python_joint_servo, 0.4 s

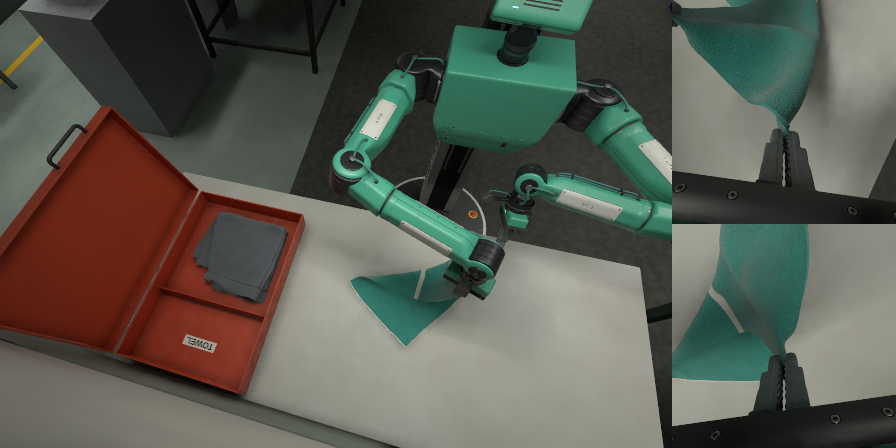R joints 94 15 -96 87 -91 83 -88, 618 9 1003, 8 1 -100, 35 94 4, 4. L joints 90 37 -96 140 58 -93 14, 440 110 1002, 47 0 -88, -88 0 -47, 4. Torso joints 656. Base. Camera 947 -213 1944, -42 -15 -89, -26 96 -4
right.servo_j([1.636, 0.270, -1.668, 1.522, -1.580, 1.456, -1.531])
right.gripper.move(0.004)
left.servo_j([1.576, 0.639, -1.681, 2.440, 1.013, -1.619, 0.238])
left.gripper.move(0.004)
torso.move(0.656)
base.move(0.000, 0.000, 0.000)

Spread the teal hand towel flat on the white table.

right.servo_j([1.695, 0.333, -1.643, 1.581, -1.579, 1.485, -1.331])
right.gripper.move(0.000)
left.servo_j([1.675, 0.697, -1.616, 2.397, 1.176, -1.591, 0.131])
left.gripper.move(0.000)
torso.move(0.654)
